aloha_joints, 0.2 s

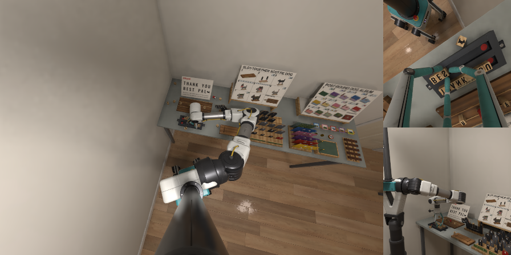R joints 62 51 -91 120 62 -80 74, 458 -189 35, 0 0 -100, 100 -5 0, 23, tips 0 -20 199, 10 6 198, -18 11 200. Torso joints 486. Base. Camera 30 -26 1145, 34 -11 -93, -31 -95 0
[1.074, 0.895, -1.583, 2.091, 1.090, -1.388, 1.297, 0.13, 0.000, -0.020, 0.199, 0.010, 0.006, 0.198, -0.018, 0.011, 0.200, 0.486, 0.000, 0.000, 0.000]

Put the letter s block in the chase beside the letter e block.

[1.121, 0.943, -1.588, 2.156, 1.114, -1.433, 1.335, 0.19, 0.000, -0.026, 0.199, 0.020, 0.012, 0.199, -0.023, 0.014, 0.200, 0.485, 0.000, 0.000, 0.000]
